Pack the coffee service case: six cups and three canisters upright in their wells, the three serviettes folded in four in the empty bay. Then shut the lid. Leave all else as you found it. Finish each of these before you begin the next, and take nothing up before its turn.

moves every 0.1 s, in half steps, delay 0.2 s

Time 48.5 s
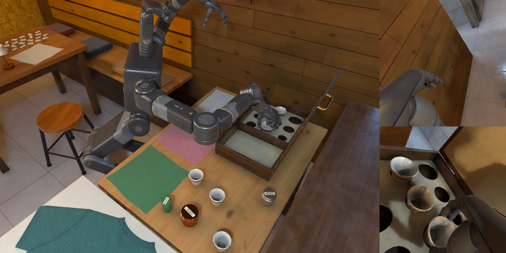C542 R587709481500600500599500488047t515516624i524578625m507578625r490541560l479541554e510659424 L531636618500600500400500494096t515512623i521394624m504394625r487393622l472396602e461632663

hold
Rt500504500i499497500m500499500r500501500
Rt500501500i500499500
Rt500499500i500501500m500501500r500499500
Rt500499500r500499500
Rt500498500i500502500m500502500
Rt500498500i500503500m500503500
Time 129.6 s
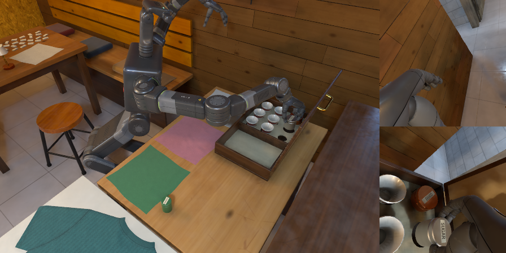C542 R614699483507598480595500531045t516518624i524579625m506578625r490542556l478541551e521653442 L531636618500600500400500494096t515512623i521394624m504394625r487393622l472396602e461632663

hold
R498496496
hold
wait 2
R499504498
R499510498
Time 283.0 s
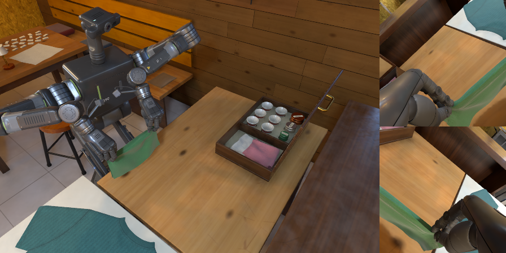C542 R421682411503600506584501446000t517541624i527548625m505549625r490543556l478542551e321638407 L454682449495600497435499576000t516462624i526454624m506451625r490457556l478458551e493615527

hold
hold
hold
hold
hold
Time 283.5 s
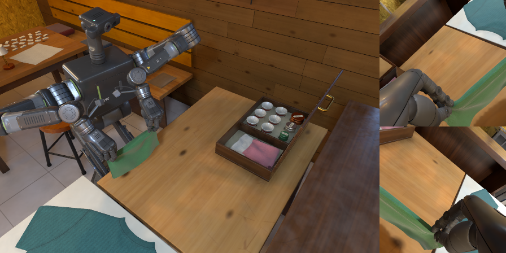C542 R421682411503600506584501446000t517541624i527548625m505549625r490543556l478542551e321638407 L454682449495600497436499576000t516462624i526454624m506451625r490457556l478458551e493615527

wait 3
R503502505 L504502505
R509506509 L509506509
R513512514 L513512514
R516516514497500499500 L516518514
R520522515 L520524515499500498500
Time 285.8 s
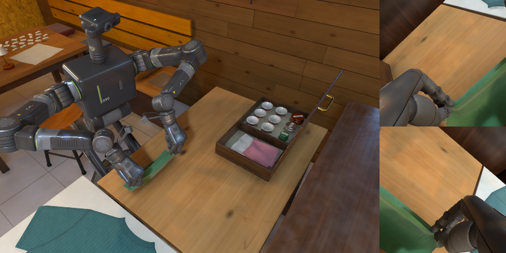C542 R443707400493599514584514447000t517541624i527548625m505549625r490543556l478542551e347640400 L476707438486599505436487575000t516462624i526454624m506451625r490457556l478458551e501633524

R523526480505500506500 L524524481504500505500
R520522481503500505500 L521522483503500505500
R519520484502500504500 L520520486503500505500
R518518487504500503500 L518518487502500504500
R515516490 L516516488504500503500
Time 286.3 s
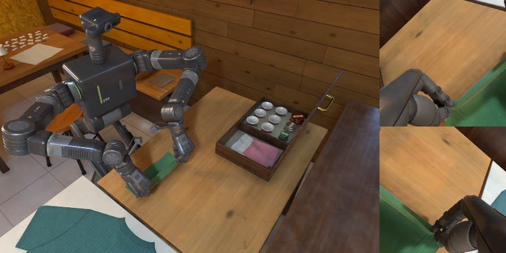C542 R449714394487597518583521448000t517541624i527548625m505549625r490543556l478542551e357643400 L482714432480597510437480575000t516462624i526454624m506451625r490457556l478458551e501639520

R514512491501502502500 L514514491
R510510493501502502500 L510510493501500502500
R506506495501500502500 L507508497501500502500
R504502498 L504504498
hold
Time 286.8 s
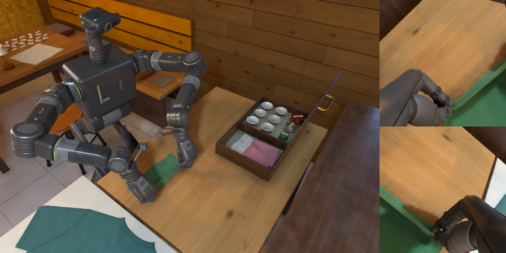C542 R453718392485597521582524448000t517541624i527548625m505549625r490543556l478542551e363646400 L486718429478597512437476574000t516462624i526454624m506451625r490457556l478458551e501643517

hold
hold
Rt501523489i494490495m500491494l500500501 Lt502476490i494508496m499510494r500500501l500500501
Rt500505497i497503500m501506499r500500503l501498502 Lt501493496i498496500m500495498r500502503
Rt499484500i499521502m501517500r500496506l501499504 Lt499514500i501479502m499482500r500502505l500501504
Rt498476501i498525501m501521501r500496507l500498504 Lt499522501i500474500m499475501r500502508l501502505
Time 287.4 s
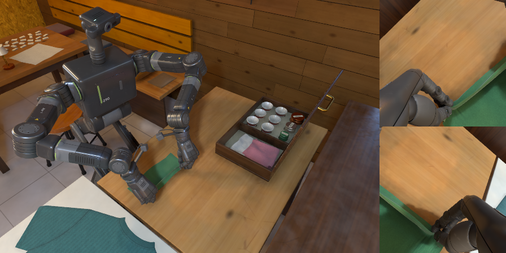C542 R453718391485597521582524448000t517542623i526550625m505551624r490543557l478541552e363646400 L486718429477597512438476574000t516461624i524450626m508450625r490458557l478458552e501644517

R501498502501500502500t499475501i499521499m501522501r500499506l500499503 Lt499524501i500476499m498477501
Rt499488500i498511498m500512500 Lt500513500i499487499m499488500r500500504
Rt500496500i499504499m500505500r500500502l500500502 Lt500504500r500500502l500500502
Li500499500
Rr500500501 Ll500500502
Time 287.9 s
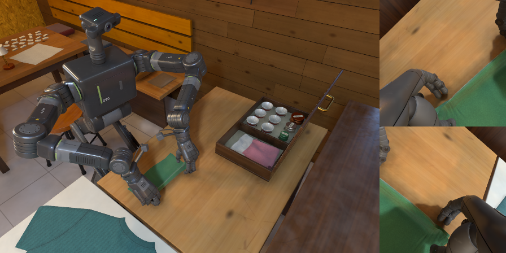C542 R453718391484596521582525448043t515517624i524576625m506576625r490540565l478540556e364646400 L486719429477597512437476574047t515484624i524423625m506423625r490460565l479460557e501644517

Rl501500502
hold
Ll500501501
hold
Rl500499501
R499492503 L499492503l501500500
R499482503 L499482503
R496466502 L499468503
R494452501 L497456504e497478504
R488442499 L493448503500502500500e495472504
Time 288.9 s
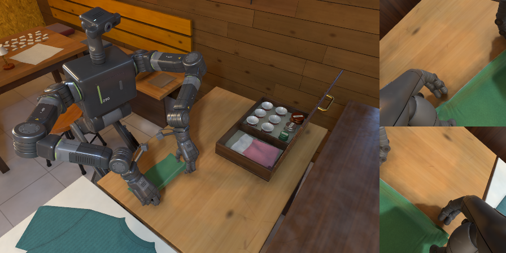C542 R453717391484596521582525448044t515517624i524576625m506576625r490540566l479539560e364646400 L486717429477597512438476574047t515484624i524423625m506422625r490460566l479461560e501644517

R480438501499502498500e478470504 L489444505500504500500e497474508
R473440500498504496500 L485446505499512498500e496476506
R470450499496506497500 L483454506496524495500e501482511
R465458497494506496500 L481464507494532492500e503484514
R454454493493506495500 L481468507493534490500
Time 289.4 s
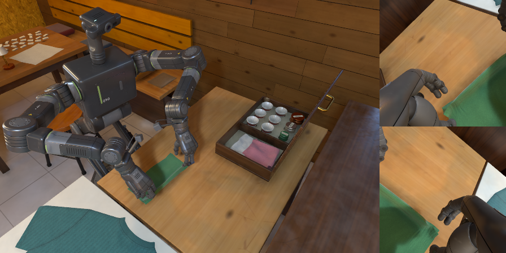C542 R450704391486597521582523447044t515517624i524576625m506576625r490540566l478539560e358639400 L485705430478597512440477576047t515484624i524423625m506422625r490460566l479461560e500637519

R445446491492508493500 L477464507493534490500
R440446491493508495500 L473468509495534489500
R440446491491508495500 L473468504493534490500
R442450490493508495500 L472474502494534492500
R446456490493508495500 L473480500495534494500
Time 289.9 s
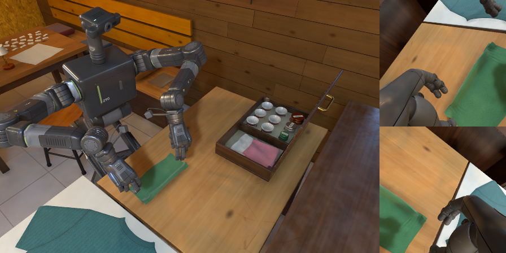C542 R438692388492598515579516441044t515517624i524576625m506576625r490540566l478539560e343636402 L479697431490599512463485592047t515484624i524423625m506422625r490460566l479461560e501633522

R451464491496506495500 L475484499496534495500
R459474493496506497500 L480486496495534498500
R461478492496506497500 L482490495496536500500
R463480493496506497500 L482490495496536502500e504514500
R463482493497506499500 L482492495495536503500e501512493
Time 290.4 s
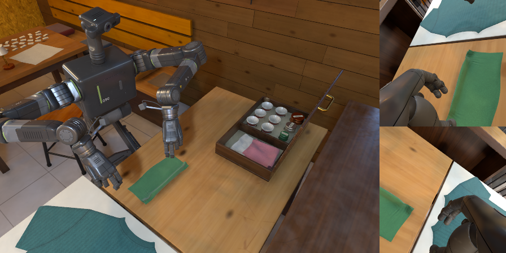C542 R425683385497599511576509435044t515517624i524576625m506576625r490540566l478539560e329637404 L473692430499600509491491599047t515484624i524423625m506422625r490460566l479461560e502634523

R463484493497504499500 L481494494495534503500e502520490
R463484492496504497500 L480496492496534500500e502524490
R463484492496506497500 L479496493496536500500e498524483
R463484493498506496500 L480496492496536502500
R466484494499506498500 L483498493496532502500
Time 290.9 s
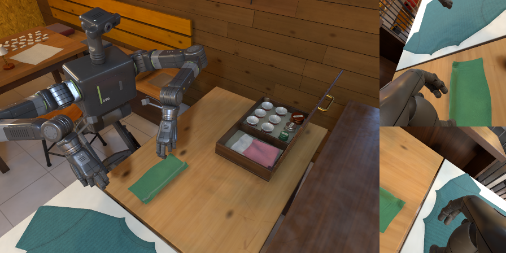C542 R415679382500600508572505431044t515517624i524576625m506576625r490540566l478539560e318640407 L468691427500600505525495597047t515484624i524423625m506422625r490460566l479461560e502639521

R468486493497504499500 L485500492496530502500
R471486494497504499500 L485498492496528502500
R471488496497504499500 L486498494496526502500
R474488497499504498500 L487496495496522500500
R479490497499504498500 L488498497497520499500
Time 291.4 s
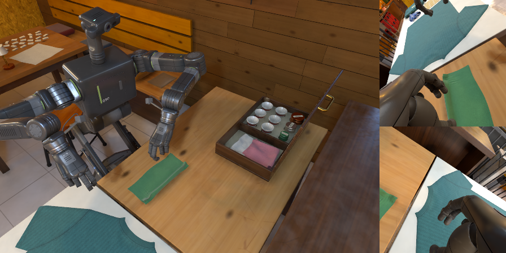C542 R407676380502600506570503428044t515517624i524576625m506576625r490540566l478539560e313643409 L464691425500600503549498587047t515484624i524423625m506422625r490460566l479461560e502645518

R483490497 L490498498498516501500
R486492498497502499500 L495498498498514501500
R488492499 L495498498498512501500
R492494502 L494498501500508500500
R495496503500502500500 L496498502500504500500
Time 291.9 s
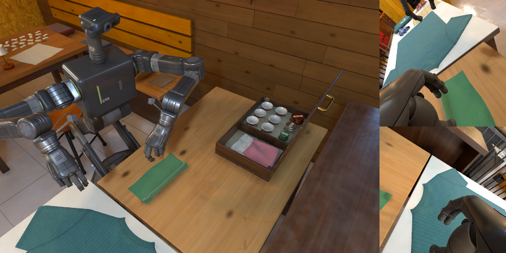C542 R402674378504600505567501426044t515517624i524576625m506576625r490540566l478539560e309646412 L462691423500600500563500577047t515484624i524423625m506422625r490460566l479461560e500649514

hold
R499496503
hold
hold
L500508500
L501520497
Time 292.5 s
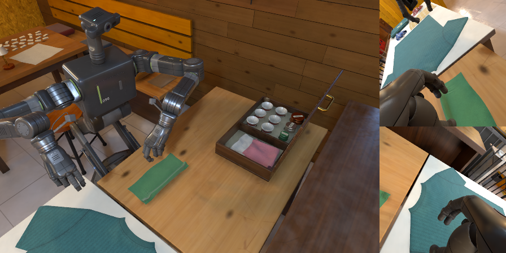C542 R401673378504600505567501425044t515517624i524576625m506576625r490540566l478539560e308646412 L461691423500600500566500576047t515484624i524423625m506422625r490460566l479461560e500649513

L499536494e497514493
L500546491
L499558489
L499566489499498498500
L498566492
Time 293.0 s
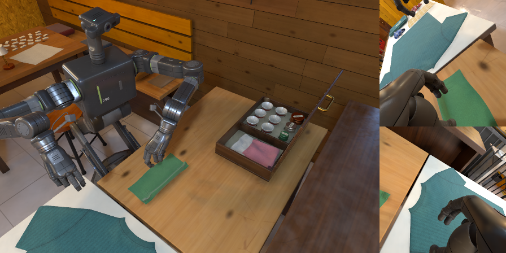C542 R401673378504600505567501425044t515517624i524576625m506576625r490540566l478539560e308646412 L461700420500600500565500576047t515484624i524423625m506422625r490460566l479461560e499654512

L500558496
L502552499498500501500e497526495
L501546502
L501536502
L501528502
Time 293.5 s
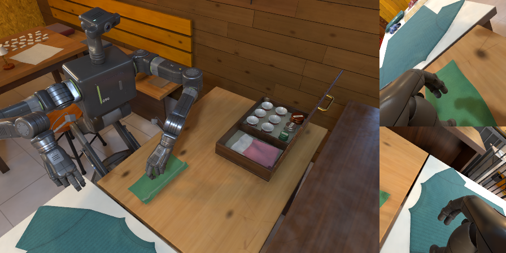C542 R401673378504600505567501425044t515517624i524576625m506576625r490540566l478539560e308646412 L461716419500600500565500576047t515484624i524423625m506422625r490460566l479461560e498661510

L499520503
L499514503
hold
hold
Lt500499500
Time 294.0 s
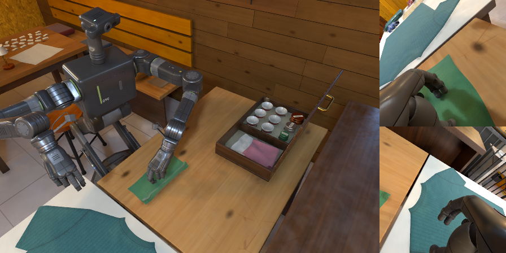C542 R401673378504600505567501425044t515517624i524576625m506576625r490540566l478539560e308646412 L461720418500600499565500576047t515484624i524423625m506423625r490460566l479461560e498664510

Li499500500
hold
Lt500495500i500505500m500505500
L499504503i500504500
Lt500495500i500504500
Lt500495500i500504500m500505500
Li500504500
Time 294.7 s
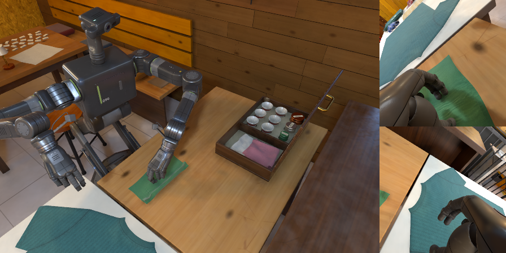C542 R401673378504600505567501425044t515517624i524576625m506576625r490540566l478539560e308646412 L461720418500600499565500576041t515482625i524426625m506427625r490460566l479461560e498664510

Lt500495500i500504500m500505500
L498506501t500494500i500504500m500505500
Li500504500m500505500
Lt501494499i500504500m500505500
Lt501493499i500504500m500505500
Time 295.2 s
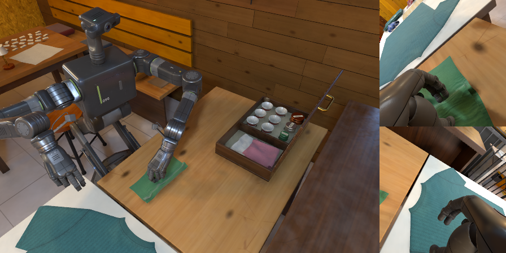C542 R401673378504600505567501425044t515517624i524576625m506576625r490540566l478539560e308646412 L461720418500600500565500576030t514478625i524432625m506434625r490460566l479461560e498664510

Lt501494500i500504500m500505500
L499504503t500496500i500504500m500505500
Lt500496500i500504500m500505500
Lt500495500i500505500m500505500
Lt500495500i500505500m500505500
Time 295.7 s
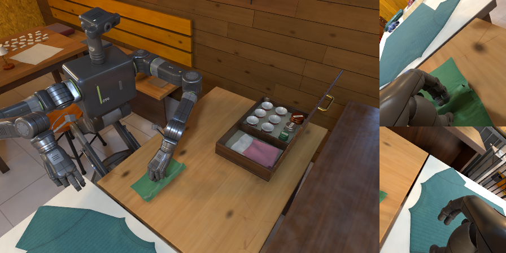C542 R401673378504600505567501425044t515517624i524576625m506576625r490540566l478539560e308646412 L460720418500600499565500576018t515472624i524438625m506442625r490460566l479461560e498664509

Lt500494500i500505500m500505500
Lt500494500i500505500m500505500
Lt501493500i500505500m500505500
Lt501492500i500505500m500505500
Lt501491499i500506499m500505499
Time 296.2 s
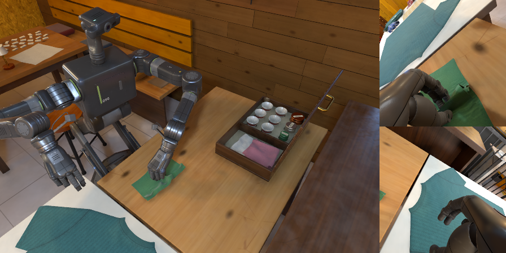C542 R401673378504600505567501425044t515517624i524576625m506576625r490540566l478539560e308646412 L460720418500600499565500576005t514467625i524445626m506449626r490460566l479461560e498664509

Lt501496499i500506499m500504499
Lt501492498i499502500m500503499
Lt502481494i498506498m499507496r500500499l500500499
Lt503470489i496510495m498512493r500500497l500500497
Lt504464485i496513494m498515491
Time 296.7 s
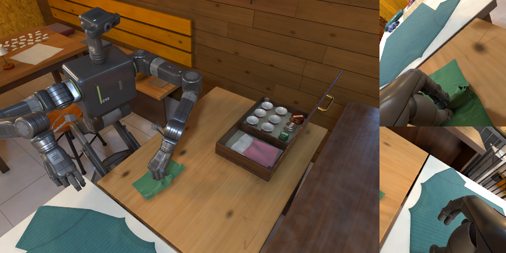C542 R401673378504600505567501425044t515517624i524576625m506576625r490540566l478539560e308646412 L460720418500600499565500576002t515467626i524449626m507451626r490460566l479461560e498664509

Lr500500497l501500497
Lr500500497
Li496513494r500500497l501499498
Lr500500497l500500498
L499504503r500500497l500500498
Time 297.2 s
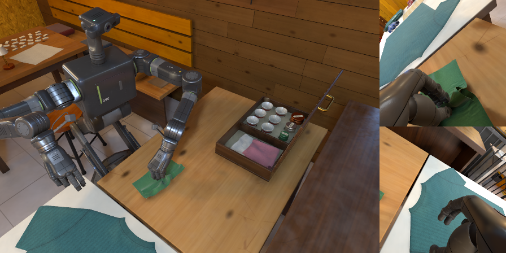C542 R401673378504600505567501425044t515517624i524576625m506576625r490540566l478539560e308646412 L461720418500600499565500576000t515463625i524450625m506451626r490460561l479461555e498664509

L499498503l500500498
L499488503r500499498l500499498
L499472503
L499458503i497514493l500499499
L499448503r499499499l500499499
L499440503e499464498
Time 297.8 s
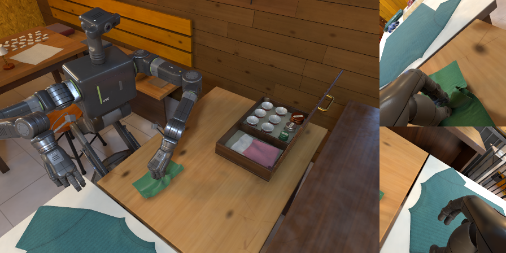C542 R401673378504600505567501425044t515517624i524576625m506576625r490540566l478539560e308646412 L461718418500600500565500576000t515463625i522449626m506451626r491460558l479460552e498663509

L499432503r500499499l500499499
L501428502r500498499
L502426504
L502426504
L503426505e494460496
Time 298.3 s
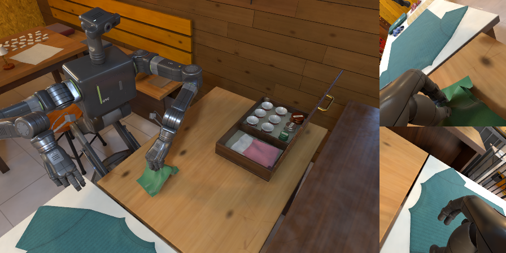C542 R401673378504600505567501425044t515517624i524576625m506576625r490540566l478539560e308646412 L460703418500600500565500576000t515462625i518448625m506451626r490458556l478458551e498655510

L508426507500498500500
L520434513500490500500
L529444519500480500500
L536454525500472500500
L543460528498468501500
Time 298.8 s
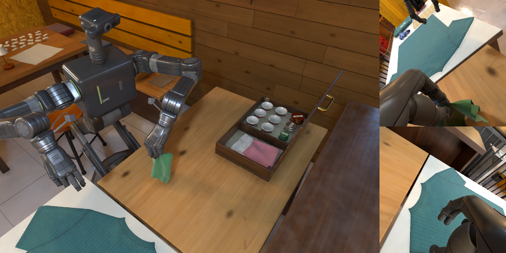C542 R401673378504600505567501425044t515517624i524576625m506576625r490540566l478539560e308646412 L463684419500600500561500579000t515462625i518448625m506451626r490457556l478458551e498644513

L545466529499468503500e517468545
L545468529501468502500e515470544
L540472527500472500500e510474535
L536478525500476500500
L533476522500478500500
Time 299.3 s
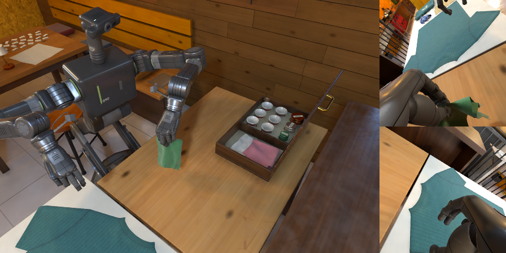C542 R401673378504600505567501425044t515517624i524576625m506576625r490540566l478539560e308646412 L474675426499600499538501593000t515462625i518448625m506452626r490457556l478458551e503637524

L529482519500480500500
L526482516500484500500
L520486515500486500500
L517488512500488500500
L512490510499492498500
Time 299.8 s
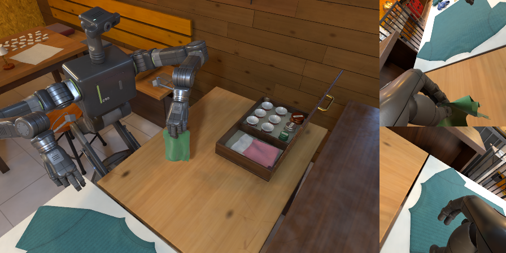C542 R401673378504600505567501425044t515517624i524576625m506576625r490540566l478539560e308646412 L481671429499600499523501597000t515462625i518448625m506452626r490457556l478458551e504634529

hold
hold
hold
hold
hold
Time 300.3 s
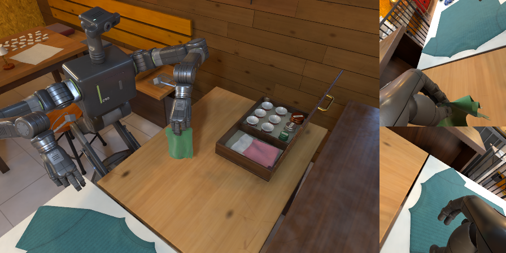C542 R401673378504600505567501425044t515517624i524576625m506576625r490540566l478539560e308646412 L483670431500600499517501599000t515462625i518448625m506452626r490457556l478458551e505633531

hold
hold
hold
hold
hold
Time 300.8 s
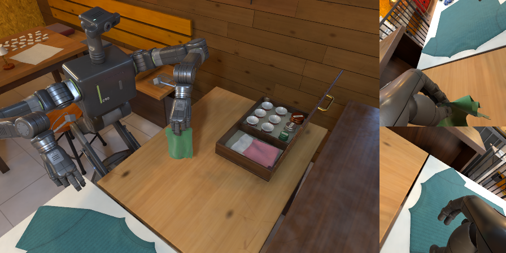C542 R401673378504600505567501425044t515517624i524576625m506576625r490540566l478539560e308646412 L483670431500600499517501599000t515462625i518448625m506452626r490457556l478458551e505633531

L507496505498496501500
L513494509499492503500
L524492513501488502500
L530492516500486500500
L536490520500482500500e503490521
L542488522500480500500e501482524
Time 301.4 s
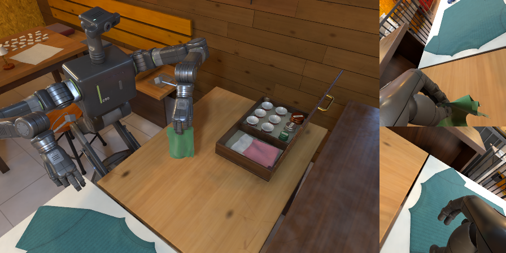C542 R401673378504600505567501425044t515517624i524576625m506576625r490540566l478539560e308646412 L486669432499600499511501599000t515462625i518448625m506452626r490457556l478458551e505633533

Re500498500 L550486525500476500500e501484524
L556486528502472499500
L557484530502470499500
L560488531500470500500
L561490528500470500500
